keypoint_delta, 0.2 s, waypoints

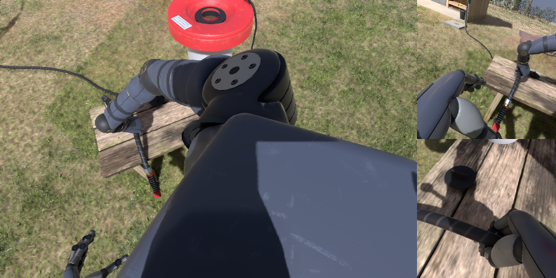R -374 746 457, -44 86 27, 86 31 41, 0, tips 16 44 123, 20 53 123, 5 41 122, -12 47 121, -30 54 109. L -274 561 -42, 36 59 72, 88 4 -47, 96, tips 15 12 123, 21 -106 124, 4 -106 125, -13 -107 122, -28 -104 102. Head -71 63. Camera 1182, 0 89 46, 100 0 0

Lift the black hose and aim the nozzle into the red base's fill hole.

R505480489506508486507508485t506541473i499478490m500494496r500500500l503497499 L500500499501500501501499501
